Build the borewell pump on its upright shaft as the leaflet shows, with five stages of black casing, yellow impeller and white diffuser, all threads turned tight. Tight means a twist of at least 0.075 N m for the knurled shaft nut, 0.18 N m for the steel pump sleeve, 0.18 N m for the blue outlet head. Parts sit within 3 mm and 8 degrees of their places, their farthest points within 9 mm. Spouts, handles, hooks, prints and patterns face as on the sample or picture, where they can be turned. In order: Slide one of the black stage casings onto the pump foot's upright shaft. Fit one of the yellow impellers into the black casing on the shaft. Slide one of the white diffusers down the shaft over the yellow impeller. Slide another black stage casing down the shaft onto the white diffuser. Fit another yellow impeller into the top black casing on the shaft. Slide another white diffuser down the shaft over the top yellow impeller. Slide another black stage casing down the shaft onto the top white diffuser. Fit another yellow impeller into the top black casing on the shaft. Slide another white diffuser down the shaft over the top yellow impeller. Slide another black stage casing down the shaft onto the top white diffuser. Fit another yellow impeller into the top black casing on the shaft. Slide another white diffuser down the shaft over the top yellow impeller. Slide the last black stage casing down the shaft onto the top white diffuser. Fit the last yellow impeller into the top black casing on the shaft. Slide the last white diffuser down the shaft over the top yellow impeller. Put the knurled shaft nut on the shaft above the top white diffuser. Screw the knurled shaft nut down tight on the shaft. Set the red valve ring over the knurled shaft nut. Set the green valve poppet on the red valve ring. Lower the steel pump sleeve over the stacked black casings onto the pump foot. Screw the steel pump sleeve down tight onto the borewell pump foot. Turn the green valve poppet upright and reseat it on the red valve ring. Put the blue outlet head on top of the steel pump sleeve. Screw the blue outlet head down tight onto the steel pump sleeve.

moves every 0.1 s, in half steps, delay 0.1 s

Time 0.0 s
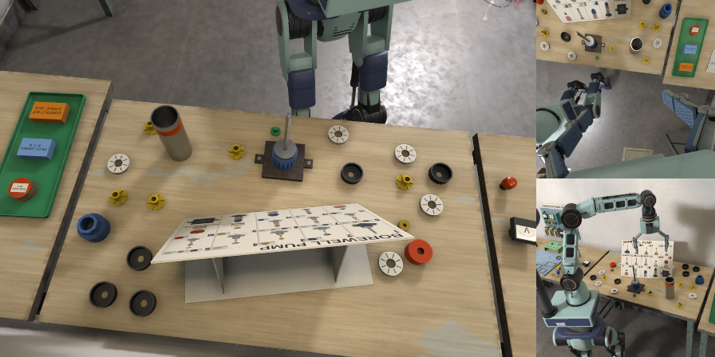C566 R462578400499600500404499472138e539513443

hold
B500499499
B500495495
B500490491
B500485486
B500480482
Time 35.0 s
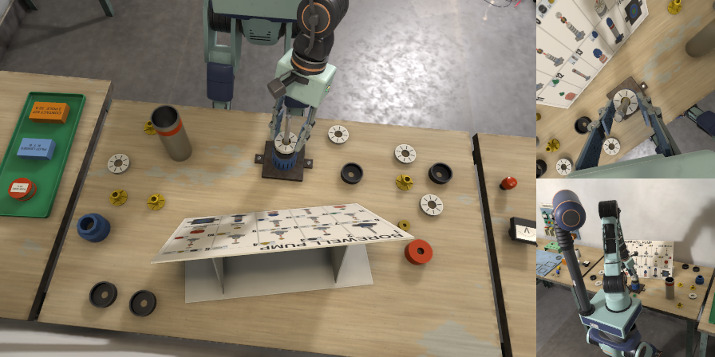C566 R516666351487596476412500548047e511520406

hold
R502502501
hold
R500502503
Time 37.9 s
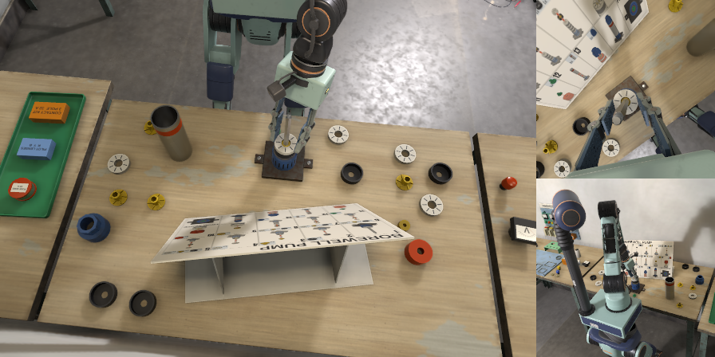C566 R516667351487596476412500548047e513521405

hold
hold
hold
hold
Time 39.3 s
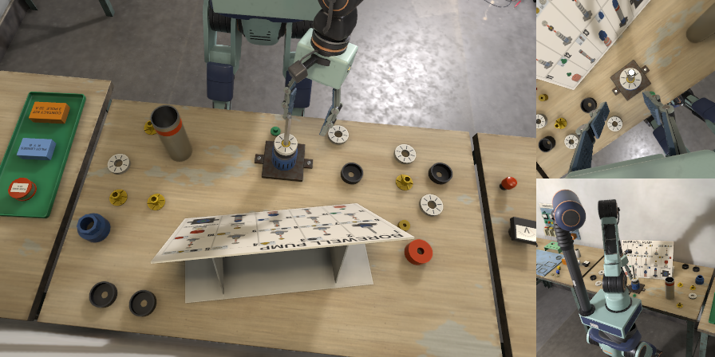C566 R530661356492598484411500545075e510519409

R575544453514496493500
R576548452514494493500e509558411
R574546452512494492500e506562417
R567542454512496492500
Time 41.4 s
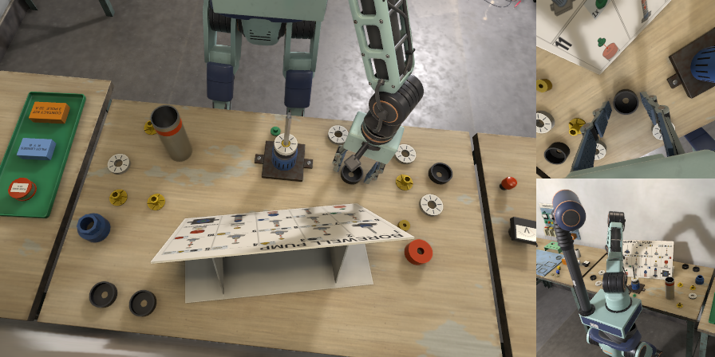C566 R557689341500600500408500540065e519547376

hold
R500500500500500500482
hold
hold
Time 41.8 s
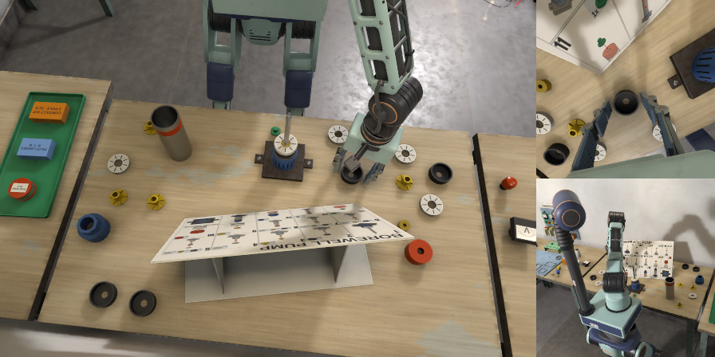C566 R557689341500600500408500540056e519547376

hold
hold
hold
R496476502500500500496
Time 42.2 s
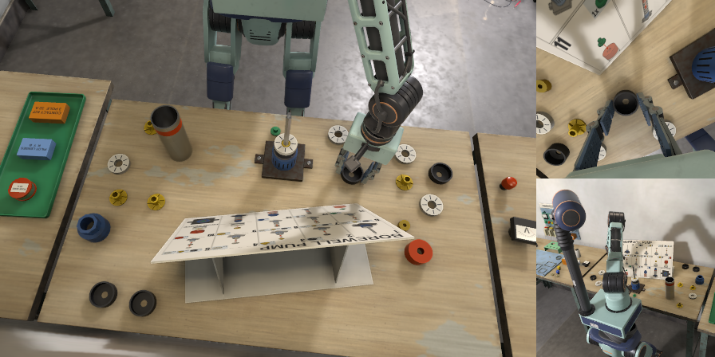C566 R557689341500600500408500540051e519547376

R492450504
R481424505
R468412507
R455406510e442440548
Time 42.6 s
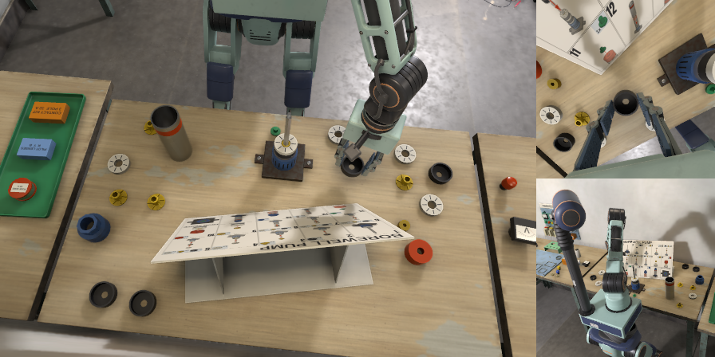C566 R552674341500600499408500540051e513537383

R451406512e442444551
R447408511503502500500e450446560
R447406511
R449408512
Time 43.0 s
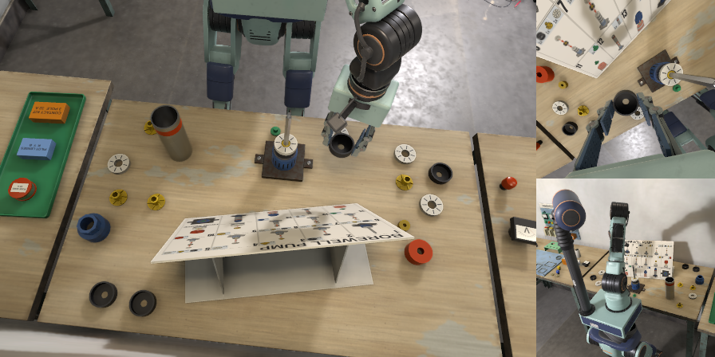C566 R541654344500600499409501541051e502525397

R450408510
R447410511
R443416512
R433440515
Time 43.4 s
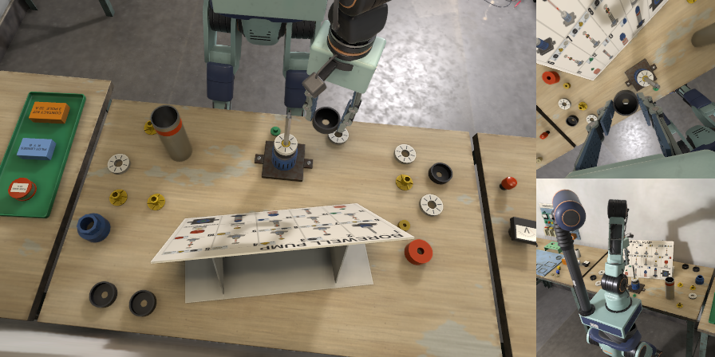C566 R529634346500600500409500541051e497516413

R428470515501498498500
R434502513
R451524509
R476520504
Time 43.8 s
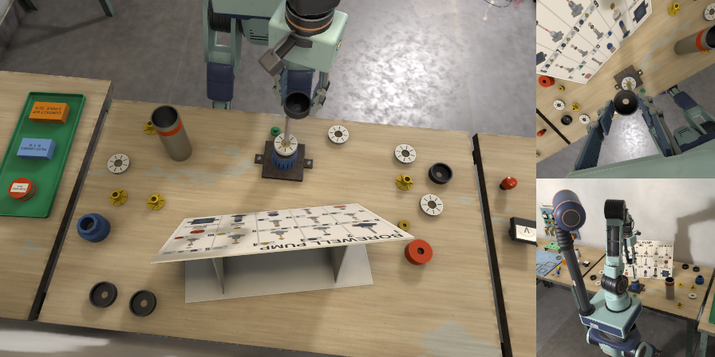C566 R516633349501600500408501540051e495514419

R493508502
hold
hold
hold
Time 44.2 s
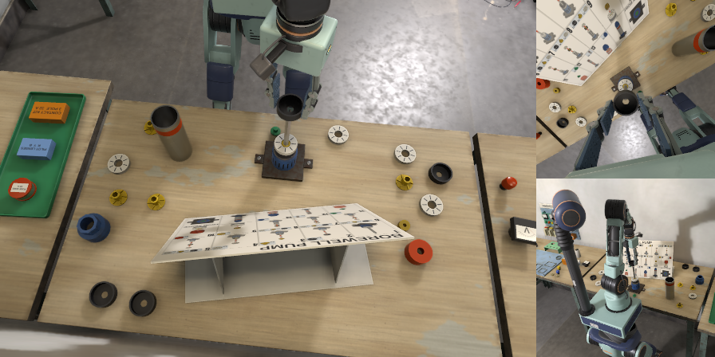C566 R515634349501600500408500540051e495514419

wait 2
R500502497
R498508496
R500518497
R500528500
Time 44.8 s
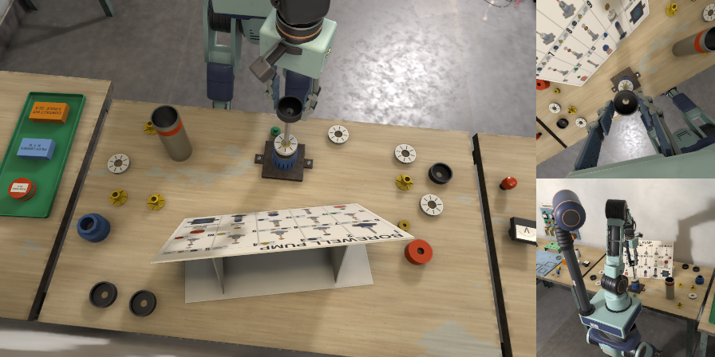C566 R515636349501600500408501540051e494515418

R500542500
R500554500
R498572499499502502500
R500586500e490528440
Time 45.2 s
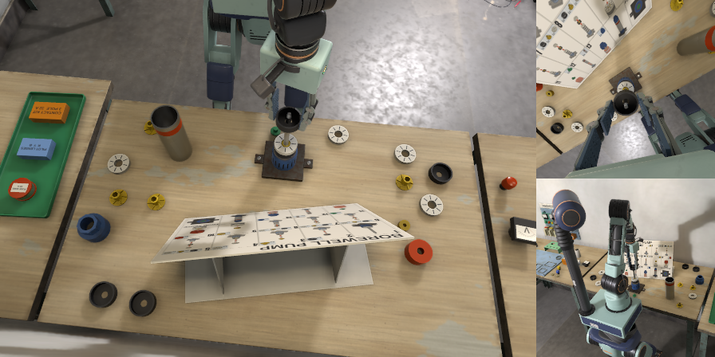C566 R515647349500600500408500540051e493518410

R500586500
R500570500
R502550501
R500530500
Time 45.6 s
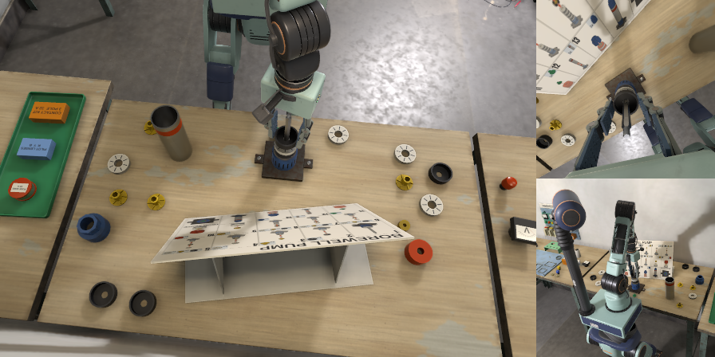C566 R515663349500600500409500540051e493524398

R500514500
hold
hold
R500498500500500500516
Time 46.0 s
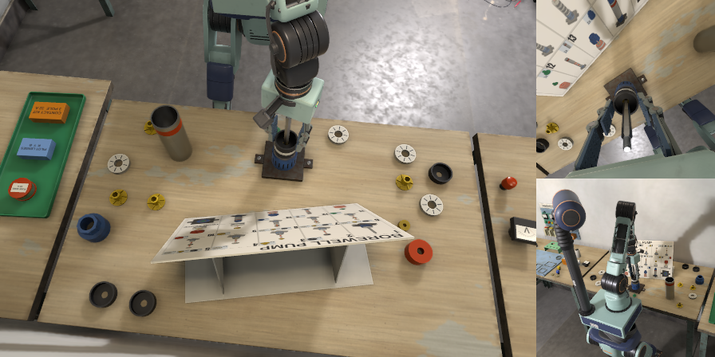C566 R515665349500600500409500540051e493525397

hold
hold
R498500499
hold
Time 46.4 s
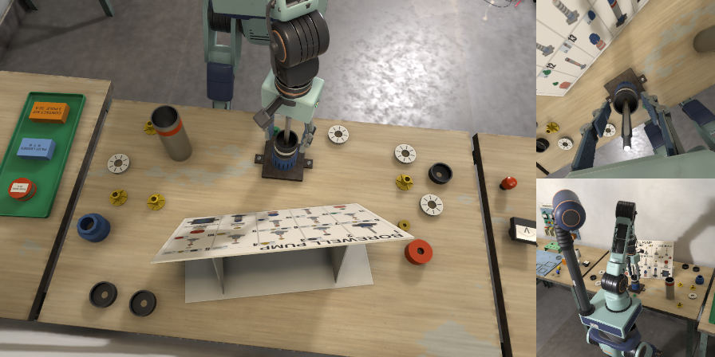C566 R515665349500600500409500540067e493525397

hold
hold
R503482505
R507464514
R518458541
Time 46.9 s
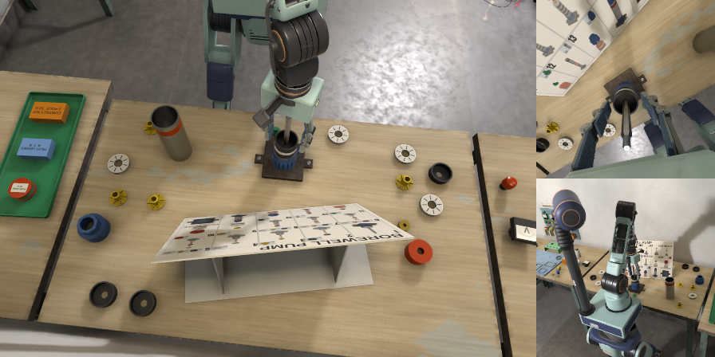C566 R515662349500600500409500540067e493522401

R530464564500500500478
R540476562
R548488545
R565504512
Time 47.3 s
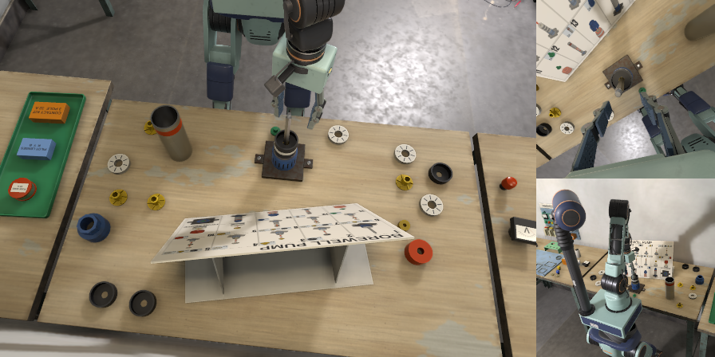C566 R522655361500600499409500540053e497517411

R584518484
R592528467
R590532460
R587532458
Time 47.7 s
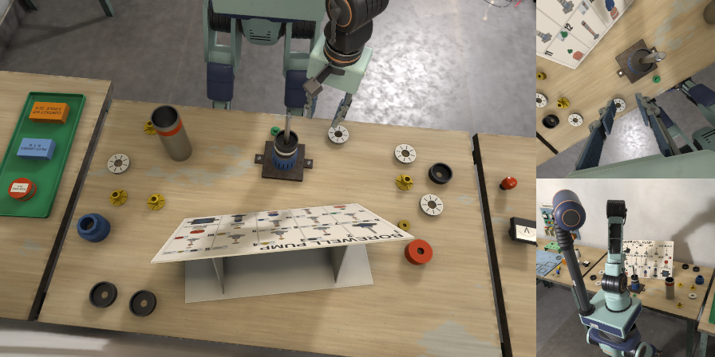C566 R540660358500600500409500541045e506523400

R585530456e541546441
R588530456
R588530456
R591532456
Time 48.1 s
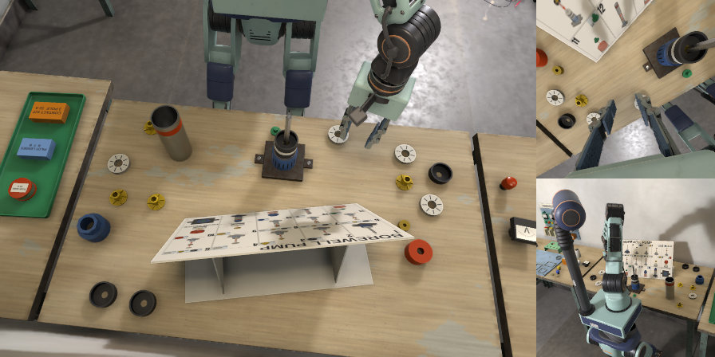C566 R559666349500600500409500541045e516534387

R587532458
R588530456
R583528460
R568524468
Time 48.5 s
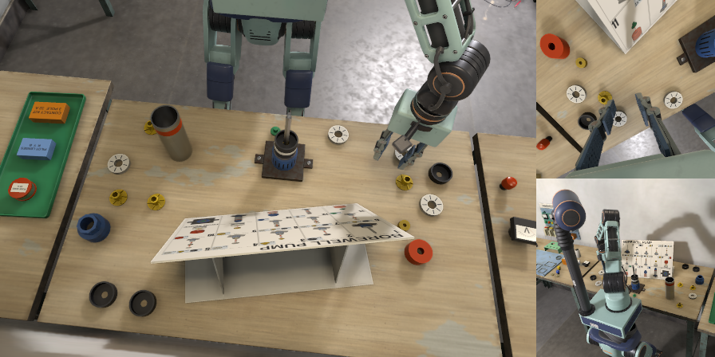C566 R579673339500600501409500541045e529547380

R549518476498498499500
R526508488
hold
hold
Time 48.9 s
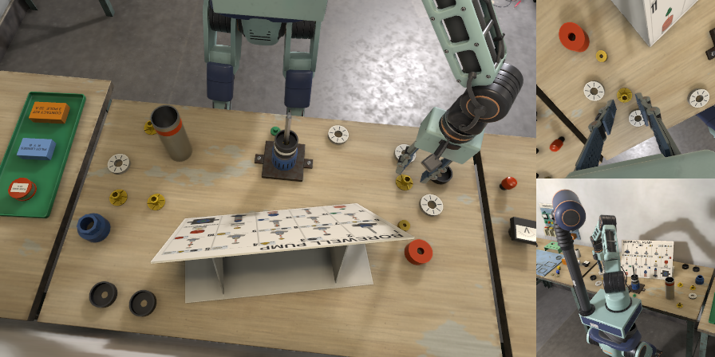C566 R588676335500600500408500540045e533552378

R498500499
hold
hold
hold
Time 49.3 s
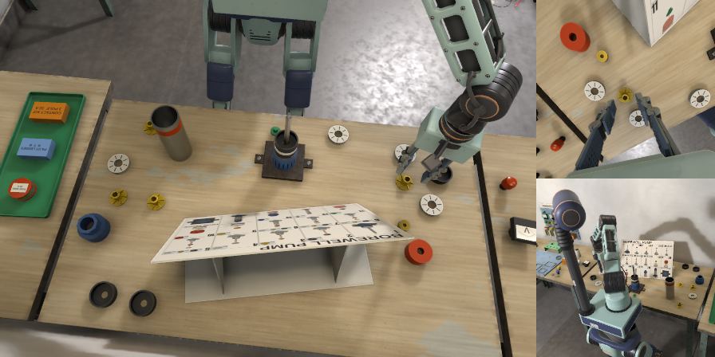C566 R587676335500600500408500540045e533552378

hold
R504524501500504500486
R506548502500506500500
R506552502502506501500
R503534500500506500500e506522489
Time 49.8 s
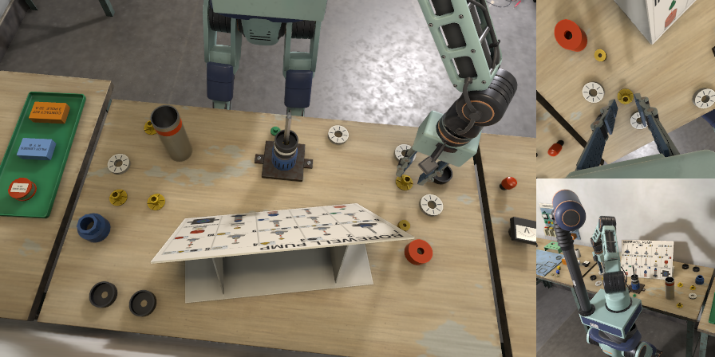C566 R588683335500600500409500542031e536557376

R500518500e501512493
R500510500e500504497
Re500502500
R500500500
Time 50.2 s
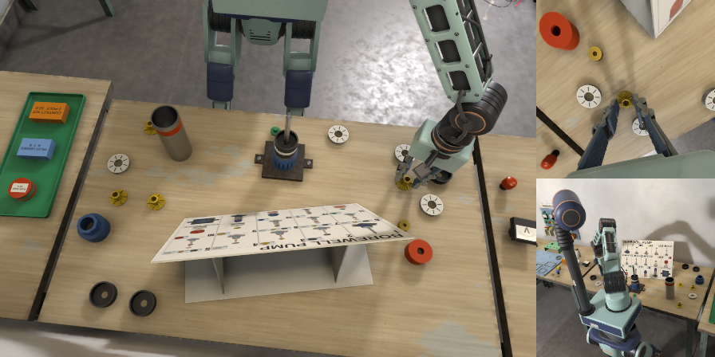C566 R588687335500600500410500544031e536559375

R500498500500500500483
hold
hold
hold
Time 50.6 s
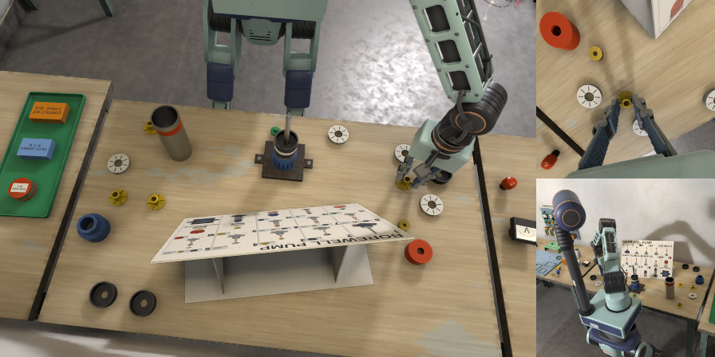C566 R589687335500600500410500544017e536558375

hold
hold
R493476502500498500496
R483450504500494500500
